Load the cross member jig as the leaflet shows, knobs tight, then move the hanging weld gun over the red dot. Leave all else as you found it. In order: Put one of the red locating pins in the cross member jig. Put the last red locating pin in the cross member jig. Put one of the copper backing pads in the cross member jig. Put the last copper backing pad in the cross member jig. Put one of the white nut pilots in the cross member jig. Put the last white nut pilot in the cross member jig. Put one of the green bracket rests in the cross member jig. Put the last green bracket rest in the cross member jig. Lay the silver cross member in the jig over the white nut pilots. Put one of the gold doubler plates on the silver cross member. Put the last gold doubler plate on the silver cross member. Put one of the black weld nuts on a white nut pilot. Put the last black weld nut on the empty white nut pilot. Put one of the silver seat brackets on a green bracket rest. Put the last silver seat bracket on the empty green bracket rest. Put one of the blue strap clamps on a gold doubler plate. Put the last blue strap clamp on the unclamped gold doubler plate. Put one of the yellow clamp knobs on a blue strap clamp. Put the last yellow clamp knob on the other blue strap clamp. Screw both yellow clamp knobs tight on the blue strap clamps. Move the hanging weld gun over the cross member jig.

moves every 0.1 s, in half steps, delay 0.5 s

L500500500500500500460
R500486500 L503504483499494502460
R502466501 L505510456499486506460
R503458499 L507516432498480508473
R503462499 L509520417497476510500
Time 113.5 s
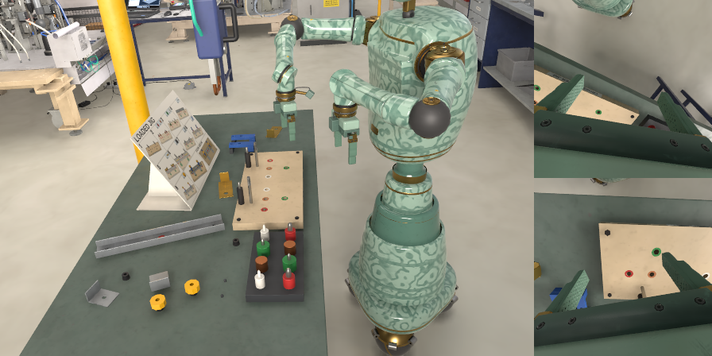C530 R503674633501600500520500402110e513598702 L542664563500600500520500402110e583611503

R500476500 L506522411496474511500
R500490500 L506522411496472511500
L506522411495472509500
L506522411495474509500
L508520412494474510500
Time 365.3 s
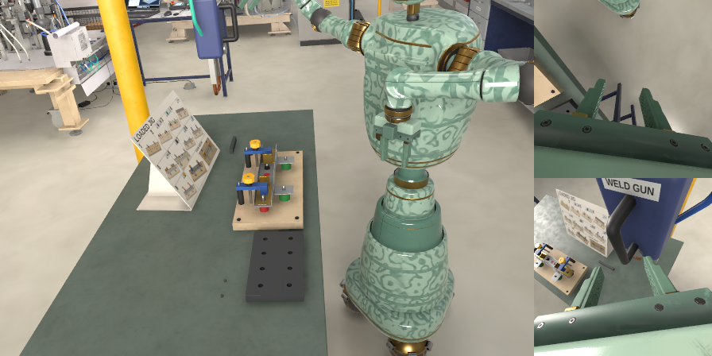C530 R467583740439564454441501580060e545603748 L570654527500600500572500430052e633589491

R465538465
R465536468
R470532473
R472530477
R474528480
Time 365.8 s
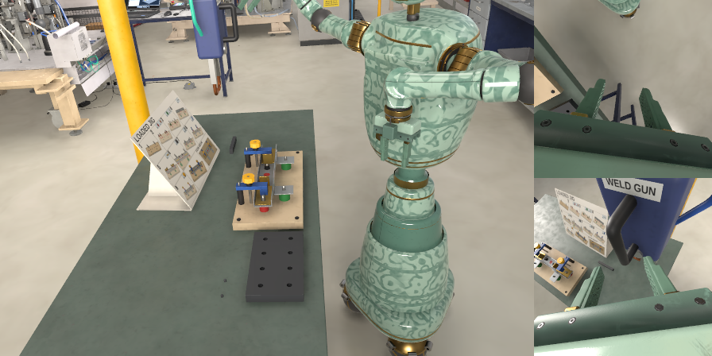C530 R466585739438564455441500580060e546603748 L570654527500600500572500430052e633589491

R480524483
R487512490
R497502498
hold
hold
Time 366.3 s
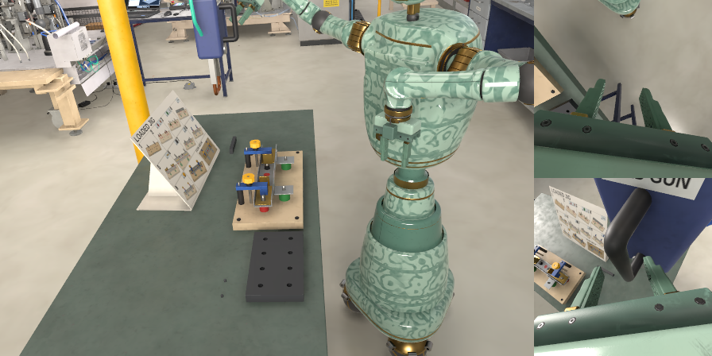C530 R456594730438565455441500581060e546605748 L570654527500600500572500430052e633589491

hold
hold
R501498498500500500460
R501498498500500500460
R502500501500500500460
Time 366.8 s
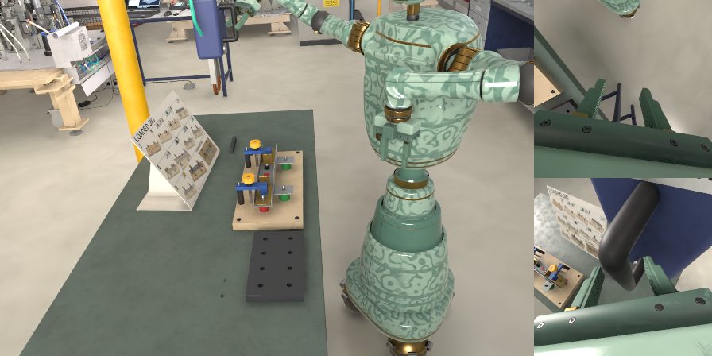C530 R453598728438564455441500581060e546605748 L570654527500600500572500430052e633589491

R504500498500498500475
hold
R504500498500500500500
hold
hold
hold
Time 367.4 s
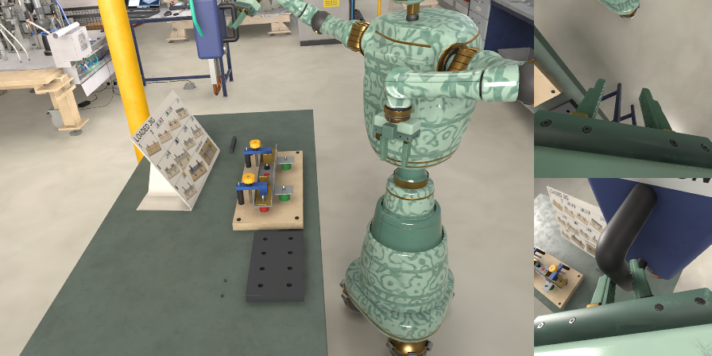C530 R453598728438564455441500581023e546605748 L570654527500600500572500430052e633589491

hold
R510500467502506501500
R517498436502514501500e518516508
R528498402500514500500e515518506 Le501504498
R528498382502514501500
R528498375502514501500
R527496379502514501500
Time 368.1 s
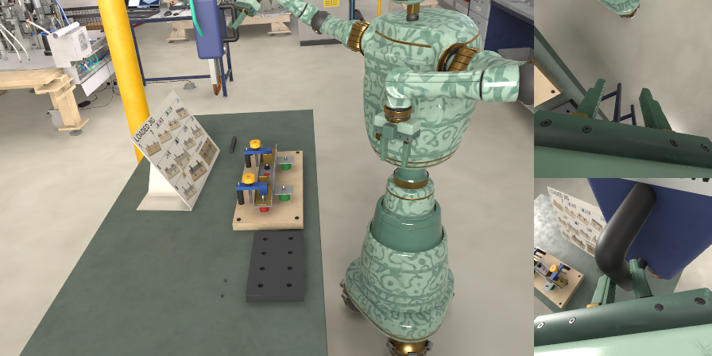C530 R453598728438564454441501581022e546605748 L570654527500600500572500430052e633589491

R527496391503514499500
R530496402503514499500
R532496407502514501500
R533496408502512501500
R532494403503512502500
